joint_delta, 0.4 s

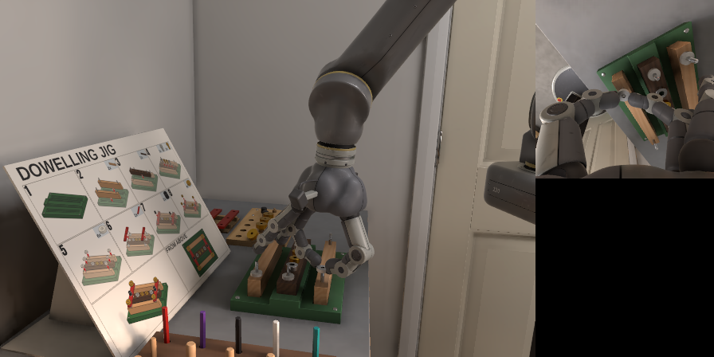R joints -38 30 -38 123 17 39 24, 514 19 936, 5 -6 -100, 60 -80 7, 11, tips 0 -20 158, 30 113 166, 0 15 160, -30 113 166. Torso joints 799. Base. Camera 743 673 1243, -20 -95 -23, -98 20 2

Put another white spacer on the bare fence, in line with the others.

R517518520503526475492496t500502499i500500500m500498499r500500500 B500500500
